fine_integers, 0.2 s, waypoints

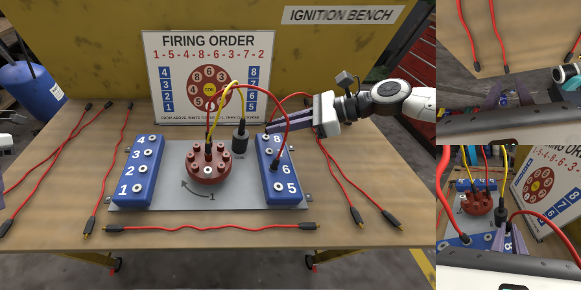R 533 -163 111, 27 76 -59, 94 -34 -1, 16. L 304 533 83, -64 2 -76, -3 -100 0, 38. Base. Head 0 50. Camera 147 0 487, 64 0 -77, 0 -100 0
53281,-16294,11072,-19743,-13858,-9952,1615,30367,53274,8290,-29387,504,10726,3791,0,0,0,-4,8737

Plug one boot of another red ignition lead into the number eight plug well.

53129,-16349,10914,-19603,-13969,-10081,33,30447,53277,8363,-29388,504,10725,3791,0,-1,0,-71,8635
